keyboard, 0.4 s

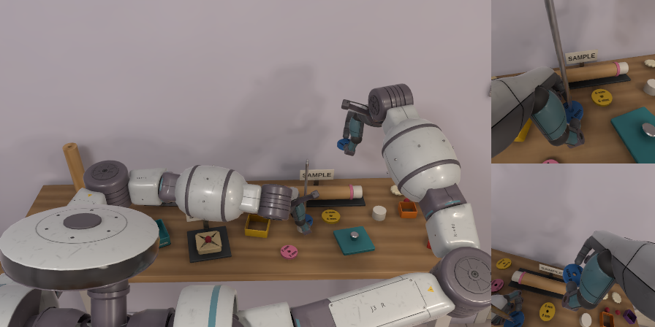R 265 767 1126, -26 96 5, 12 -1 99, 28, tips 25 26 134, 24 91 136, 9 56 79. L 144 982 1042, 42 90 7, 15 0 -99, 28, tips 25 -25 135, 25 -90 135, 9 -56 79. Camera 1015, -2 59 81, 100 3 0

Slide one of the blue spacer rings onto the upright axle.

R> x15 L> x2 thumb -1 25 9 index -4 -23 11
